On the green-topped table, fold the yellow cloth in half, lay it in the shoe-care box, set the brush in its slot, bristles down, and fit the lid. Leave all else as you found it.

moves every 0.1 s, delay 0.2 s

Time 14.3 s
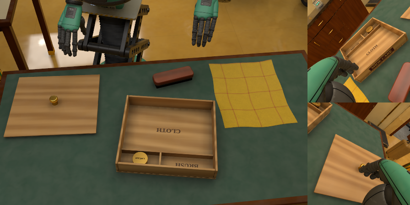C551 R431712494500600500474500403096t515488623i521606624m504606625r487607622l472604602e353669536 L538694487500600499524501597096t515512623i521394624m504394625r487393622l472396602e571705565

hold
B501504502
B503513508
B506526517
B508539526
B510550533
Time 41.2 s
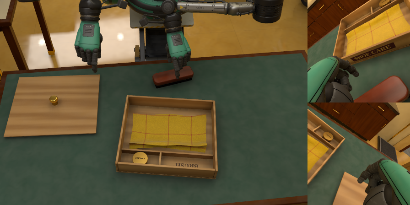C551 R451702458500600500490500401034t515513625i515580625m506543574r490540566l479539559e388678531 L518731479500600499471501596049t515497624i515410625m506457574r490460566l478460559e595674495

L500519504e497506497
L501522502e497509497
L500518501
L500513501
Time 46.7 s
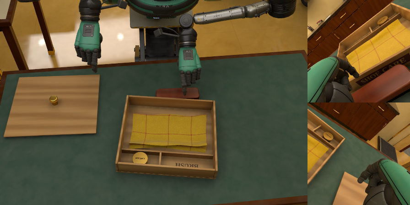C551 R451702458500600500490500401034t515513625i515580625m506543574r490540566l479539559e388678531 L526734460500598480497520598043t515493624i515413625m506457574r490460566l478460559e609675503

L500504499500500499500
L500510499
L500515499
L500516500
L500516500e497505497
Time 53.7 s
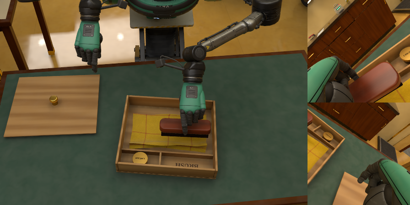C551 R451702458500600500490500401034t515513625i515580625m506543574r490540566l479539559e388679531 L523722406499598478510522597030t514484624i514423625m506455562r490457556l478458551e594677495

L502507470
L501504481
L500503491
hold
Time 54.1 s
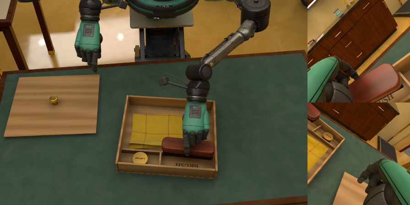C551 R451702458500600500490500400034t515513625i515580625m506543574r490540566l479539559e388678531 L524725390498597475512525596030t513484624i515423625m506455562r490457556l478458551e585680491

hold
hold
Lt504471493
hold
hold
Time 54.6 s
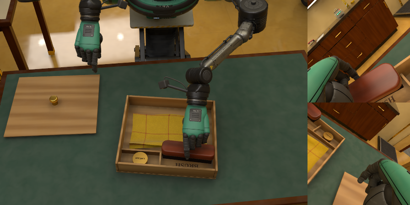C551 R451702458500600500490500400034t515513625i515580625m506543574r490540566l479539559e388678531 L524726389498597475512525596030t513484624i515423625m506455562r490457556l478458551e583681490

hold
L500501501500498501500
L501505501501497503500
L502512501502496503500
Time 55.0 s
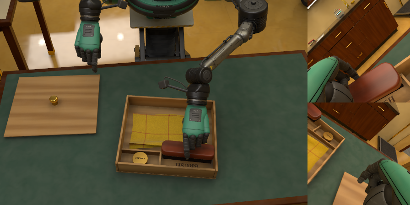C551 R451702458500600500490500401034t515513625i515580625m506543574r490540566l479539559e388678531 L524726389498597475512525596030t514484624i515423625m506455562r490457556l478458551e583681490

L503517500502497502500
L501519500501498501500
L500517500
L500512501
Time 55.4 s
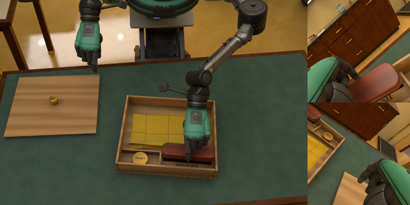C551 R451702458500600500490500401034t515513625i515580625m506543574r490540566l479539559e388678531 L525730389496597477507523597030t514484624i515423625m506455562r490457556l478458551e583683490

L500508501
hold
hold
hold
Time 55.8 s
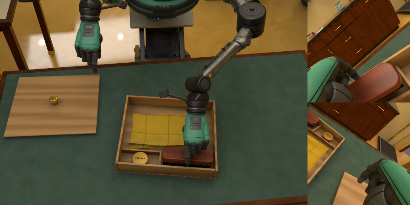C551 R451702458500600500490500401034t515513625i515580625m506543574r490540566l479539559e388678531 L525736389496597477506523597030t514484624i515423625m506455562r490457556l478458551e582686490

Lt503477495i502522495
Lt501492499i501508499
Lt500501500i500499500
Lt499501500i500499500
Lt500501500i500498500
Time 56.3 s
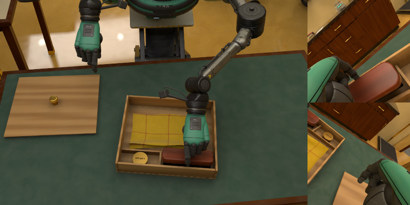C551 R451702458500600500490500400034t515513625i515580625m506543574r490540566l479539559e388678531 L525736389496597477506523597031t514484624i515423625m506455562r490457556l478458551e582686490

Lt500501500i500498500
Lt500505500i500495500m500501503r500501502l500501502
Lt501505500m500502507r500501504
Lt501503500m500502507r500503505l501502505
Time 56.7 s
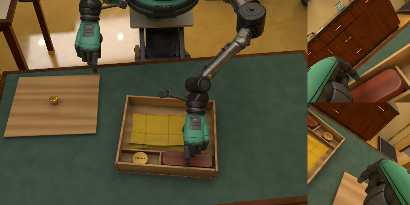C551 R451702458500600500490500400034t515513625i515580625m506543574r490540566l479539559e388678531 L525736389496597477506523597034t514486624i515421625m506455562r490457556l478458551e582686490

Lm500501507r500501506l501501503
Lm500500505
Lt500499500r500499503l501501503
Lt500499500r500500502
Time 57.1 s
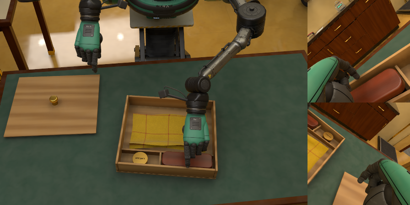C551 R451702458500600500490500400034t515513625i515580625m506543574r490540566l479539559e388678531 L525736389496597477506523597039t515491624i515417625m506457570r490460561l478460555e582686490

Lm500500501r500500502
Ll500500502
hold
Ri501502500
Rt500494501i502508501m500501511
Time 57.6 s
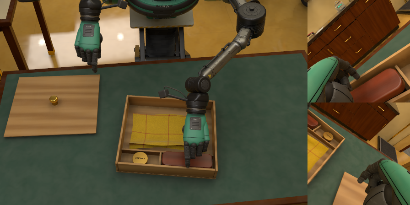C551 R451702458500600500490500400034t515513625i515580625m506543574r490540566l479539559e388678531 L525736389496597477506523597038t515490624i515417625m506457574r490459566l479461559e582686490

Rt500485501i505515501m499510532
Rt500479499i505521499m499538546
Rt501482497i506514498m501559536
Ri505509498m501543518
Ri503504499m501524502
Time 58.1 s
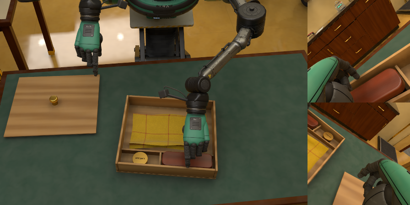C551 R451702458500600500490500400063t515498625i519597626m505555609r490540566l479539559e388678531 L525736389496597477506523597038t515490624i515417625m506457574r490459566l479461560e582686490

Rm500511499
hold
hold
hold
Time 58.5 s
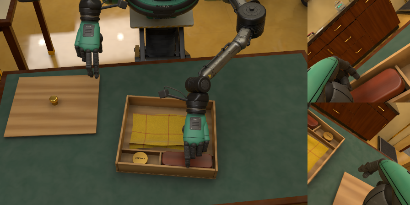C551 R451702458500600500490500400096t516488623i524606624m506602626r490540566l479539559e388678531 L525736389496597477506523597038t515490624i515417625m506457574r490459566l479461560e582686490

hold
Rt499509502i500497501m500497500 L500495500
Rt499515502i500492501m500491500 L501489501
R498501500500501500500t500517501i500489501m500488500 L502480502e504488501
R495503500500503500500t500512500i500488500m500488500 L505474506501500500500
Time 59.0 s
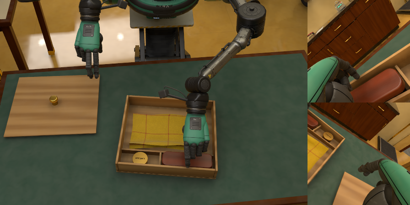C551 R451702458500600500490500400096t515490623i524605624m506606625r490540566l479539559e388678531 L525736389496597477506523597038t515490624i515417625m506457574r490459566l479461560e582686490

R487508499500507501500t500504500i500489500m500488500 L512474514502500500500
R480512498501510502500t500504500i500495500m500493500 L520477522504500499500
R473518497501514503500t500509500m500498500 L528482530505501499500
R468521497501517503500t500503500i500499500m500498500 L532486535507501499500
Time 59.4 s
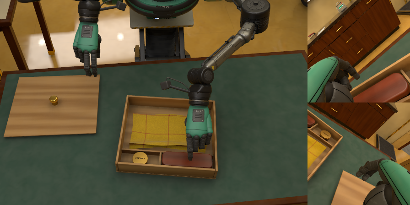C551 R449703458500600500486500401069t515507624i524590626m506590625r490540566l479539559e387679532 L527727392496597478506522597038t515490624i515417625m506457574r490459566l479461560e586681491

R465523497501518503500i500496500m500496500 L535488537507501499500e539490522
R465522496502518503500 L535488538507501499500e536488524
R465522496502518503500t500503500i500499500m500499500 L534487538507501499500
R465522496501518504500t501510499i500497500m500496499r500501498l500500499 L534488538508501499500
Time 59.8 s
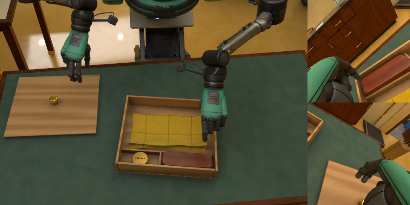C551 R438710457497600502468501405060t515512625i524588626m506587625r490540566l479539559e386682536 L538721403497599484507516598038t515490624i515417625m506457574r490459566l479461560e602677498

R465523496501518504500t500499500i500499500m501500500r500500501l500500501 L534488537508501499500
R467522496501516503500r500500501l500500501 L534487537507501499500
R471520497501513502500 L533486536506501499500
R476517498500510502500 L532485535
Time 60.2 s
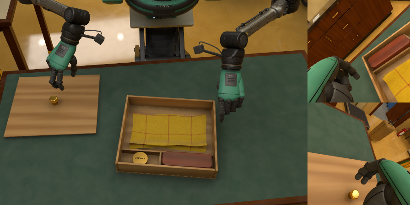C551 R422721456493600506442501418052t515516624i524583626m506582625r490540565l479539559e385684538 L554715420498600494509506599038t515490624i515417625m506457574r490459566l479461560e615674509

R482515498500506502500 L530483534503500499500
R486514499 L529483532
R488512499 L527483530
R489510499 L525484527
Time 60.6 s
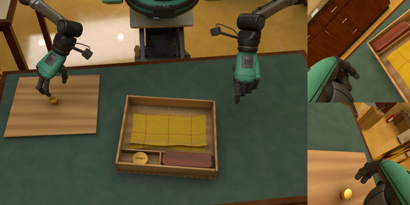C551 R412728455492599508431500427058t515510625i524584626m507584625r490540566l479539560e384685540 L565710432499600498510502600038t515490624i515417625m506457574r490459566l479461560e626675521

R492507499 L519488521
R496505499 L512492513
R498503500 L506496506
R499501500
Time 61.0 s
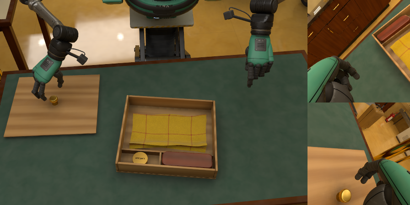C551 R407733455491599508431500428058t515510625i524584626m507584625r490540566l479539560e384686542 L577703444500600499509501600038t515490624i515417625m506457574r490459566l479461560e632676532

hold
hold
R501504500m500499500
R501511501500500499500t500506500i500497500m500497500r500500499l500500499
R501520501t500502500i500498500m500498500r500500499l500499500
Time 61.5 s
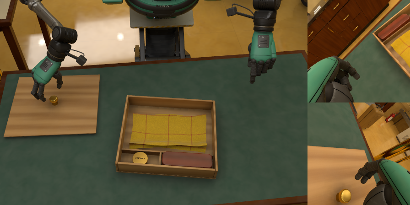C551 R407733455491599508431500428058t515510625i524584626m507584625r490540566l479539560e384686542 L578702446500600500509500600038t515490624i515417625m506457574r490459566l479461560e633676534

R501526502t500503500m500498500
R501523501t501511499i500494499m499494499r500500498l501500498
R501517501t500501500i500499500m500499500r500500501l501500500
Rt500508499i500495500m500495500r500500499l500501499
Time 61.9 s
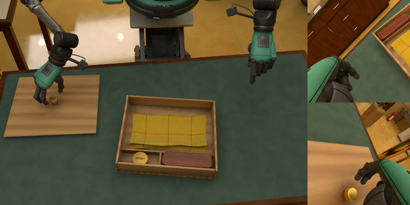C551 R407740455492599508431500428053t515513625i524582626m507582625r490540566l478539560e384687542 L578703446500600500509500600038t515490624i515417625m506457574r490459566l479461560e633676534

R500503501t499495500i500501500m500501500r500500501l500500501
Rt500496500m500501500r500500501
hold
hold
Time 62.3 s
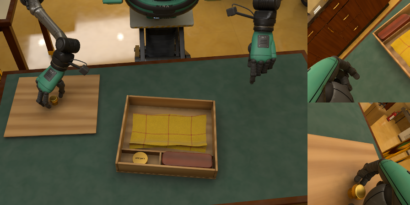C551 R407745455492599508431500428043t515520624i524577625m506577625r490540565l479539559e384688542 L578703446500600500509500600038t515490624i515417625m506457574r490459566l479461560e633676534

Rt500506500i500494500m500495500
Rt500512500i500488500m500489500
Rt500512500i500488500m500488500
Rt500511500i500488500m500488500
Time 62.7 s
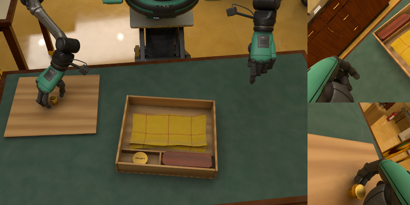C551 R407745455492599508431500428047t515516624i524578625m506578625r490540566l479539560e384688542 L578703446500600500509500600038t515490624i515417625m506457574r490459566l479461560e633676534

Ri500495500
Rt500503499i500498499m500499499r500500499
Rt501508497i499496498m500498498r500500497l500500498
Rt501515495i499493498m500495497l501500497
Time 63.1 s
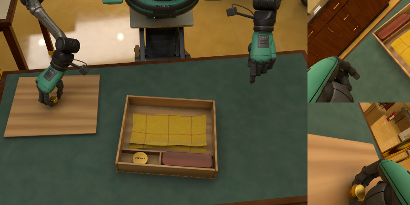C551 R407745455492599508431500428020t515530624i524565626m506564625r490540566l479539560e384688542 L578703446500600500509500600038t515490624i515417625m506457574r490459566l479461560e633676534

Rt501514495i499493498m499494497r500500497
Rt501514496i499490498m499492498r500500497l501501497
Ri498490497r500500497
Ri498490497r500500497l500500498 L500500501
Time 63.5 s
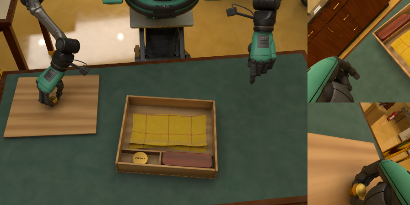C551 R407745455492599508431500428014t515534622i524564625m506563624r490540563l479539557e384688542 L578703446500600500509500600038t515490624i515417625m506457574r490459566l479461560e633676534

Rt501513496i498490497m500494498r500500497l500500498
Rt501514496l500500498
hold
R500497500i499490497m500494498r500501498l500501498
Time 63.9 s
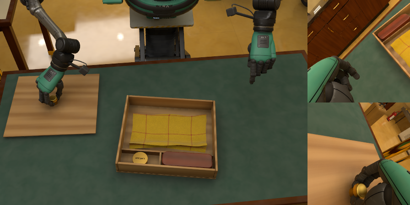C551 R407745455492599508431500428011t515535623i524562625m505560624r490540559l479540553e384688542 L578703446500600500509500600038t515490624i515417625m506457574r490459566l479461560e633676534

R501497500
hold
Rt501515495i498489497r499501499l500501499
hold
hold
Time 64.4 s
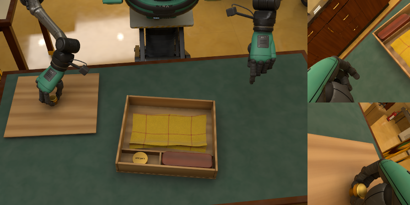C551 R407745455492599508431500428010t515535623i524561625m505559624r491541557l479541552e384688542 L578703446500600500509500600038t515490624i515417625m506457574r490459566l479461560e633676534

R500497500m500494498r500502500
R500496500
R500492500
R500487501
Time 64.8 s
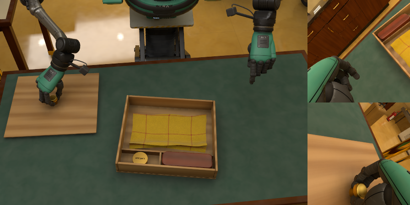C551 R407745455492599508431500428010t515535623i525561625m505559624r490541556l478542551e384688542 L578703446500600500509500600038t515490624i515417625m506457574r490459566l479461560e633676534

R501477501
R502469500
R507462498
R513462495t502513496
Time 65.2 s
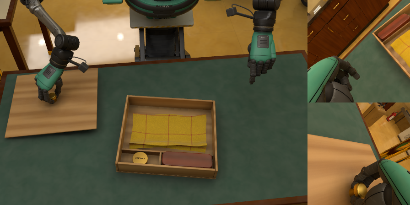C551 R407741455492599508431500428009t515536623i525561625m505558624r490543556l478542551e384687542 L578703446500600500509500600038t515490624i515417625m506457574r490459566l479461560e633676534

R524468491500501501500t502512496m501496498e507490475
R534478488e511490468 Le499497503
R544487485500502501500i497491497
R550494483500502500500t502511496
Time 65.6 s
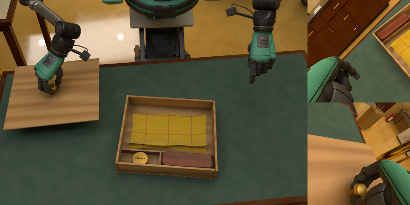C551 R412727453492599508430500428009t514536623i525561625m506559624r490543556l478542551e385685537 L578703446500600500509500600038t515490624i515417625m506457574r490459566l479461560e633676534

R554497481499503500500
R554497481
R554497481499502501500t501513496i498490497
R554497481499502501500
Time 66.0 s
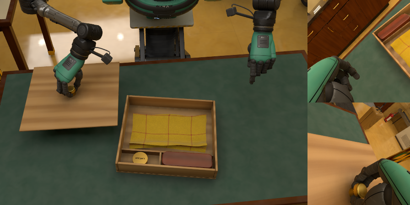C551 R431724446491599508428499430009t515535623i524561625m506559624r490543556l478542551e393682519 L578703446500600500509500600038t515490624i515417625m506457574r490459566l479461560e633675534

R554497481499502501500t501514495i498489496m500495497e544488462
R554497481499502501500e547480467
R554496481498502501500e551472472
R554497481498502500500e553477476
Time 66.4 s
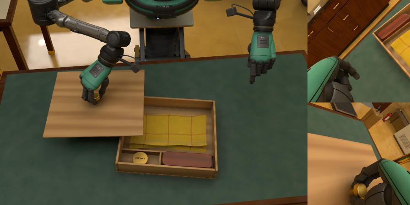C551 R453724437490599508426498433009t515536623i524561625m506559624r490543556l478542551e409680502 L578703446500600500509500600038t515490624i515417625m506457574r490459566l479461560e633675534

R553496481499502500500m500494497e555482480
R553497482499502500500e558488483
R552497482499502500500e558494487
R551499482498502500500
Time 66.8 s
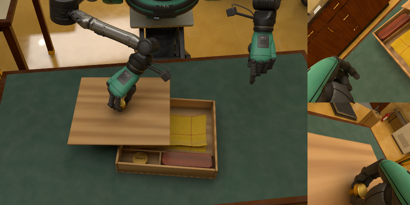C551 R472723429489599507424496435009t515536623i524561625m506559624r490543556l478542551e430671491 L578703446500600500509500600038t515490624i515417625m506457574r490459566l479461560e633675534

R547502484
R543504485
R536504487499500500500
R529505490
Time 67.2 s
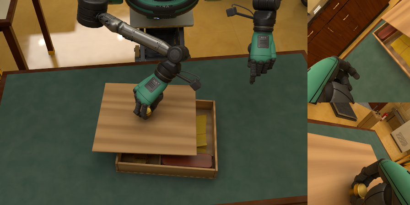C551 R495723420489599506422495437009t515536623i524561625m506559624r490543556l478542551e453671486 L578703446500600500509500600038t515490624i515417625m506457574r490459566l479461560e633675534

R519503493e528512502
R511501496e516512501
R504500498500500500500e508507501
R501499500
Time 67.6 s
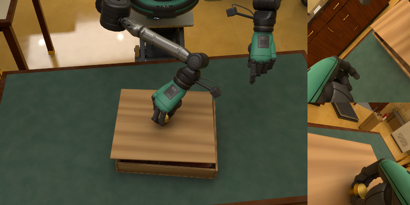C551 R507725415489599506422495437009t515536623i524561625m506559624r490543556l478542551e469675487 L578703446500600500509500600038t515490624i515417625m506457574r490459566l479461560e633675534

hold
hold
hold
hold
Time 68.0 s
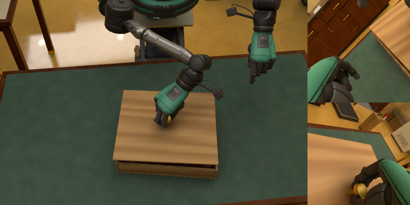C551 R508726415489599506422495437009t515536623i524561625m506559624r490543556l478542551e472677487 L578703446500600500509500600038t515490624i515417625m506457574r490459566l479461560e633675534

R500499501
hold
hold
R499498500
hold
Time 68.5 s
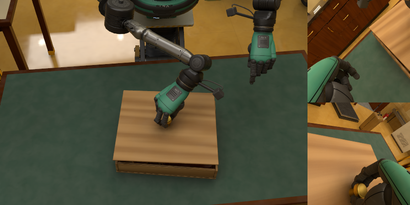C551 R508726415489599506422495437009t515536623i524561625m506559624r490543556l478542551e471677487 L578703446500600500509500600038t515490624i515417625m506457574r490459566l479461560e633675534

hold
R501499500497501504500
R502502499495502508500e513509503
R503507500495502508500
